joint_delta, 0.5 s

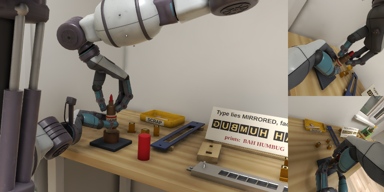R joints 86 -1 -108 96 60 -107 152, 517 181 130, 0 1 -100, 63 -78 0, 23, tips 19 34 153, 34 76 154, 9 79 154. L joints -20 0 -1 116 -41 -10 125, 509 183 77, 83 -53 -17, -53 -85 1, 27, tips 21 -33 153, 29 -80 155, 5 -81 155. Torso joints 568. Base. Camera -330 -309 366, 90 40 -20, 41 -91 5

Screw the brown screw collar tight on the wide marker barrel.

R463496536473498451530519t502493500i500513500m500511500 L501498499498498501499485t502476493i500520494m501509497 B500500500
